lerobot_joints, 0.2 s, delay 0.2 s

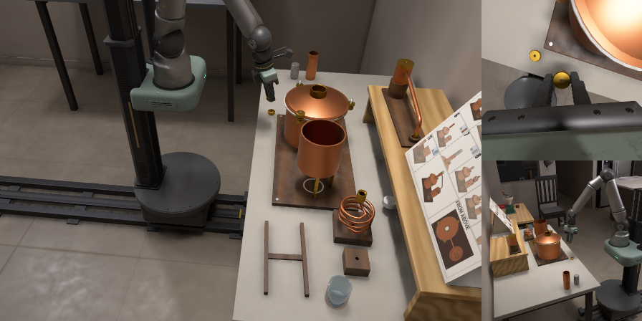R joints 39 13 16 130 12 29 -57, 421 -136 832, 21 8 -97, 39 -92 0, 26. Torso joints 402. Base. Camera 431 -1342 1596, -7 74 -67, 99 10 1
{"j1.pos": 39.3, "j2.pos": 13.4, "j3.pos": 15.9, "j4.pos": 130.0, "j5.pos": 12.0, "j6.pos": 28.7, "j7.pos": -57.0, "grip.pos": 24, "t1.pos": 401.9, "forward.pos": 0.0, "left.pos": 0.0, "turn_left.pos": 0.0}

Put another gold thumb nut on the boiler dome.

{"j1.pos": 41.6, "j2.pos": 13.4, "j3.pos": 22.6, "j4.pos": 115.2, "j5.pos": 9.7, "j6.pos": 49.8, "j7.pos": -81.9, "grip.pos": 19, "t1.pos": 401.8, "forward.pos": 0.0, "left.pos": 0.0, "turn_left.pos": 0.0}
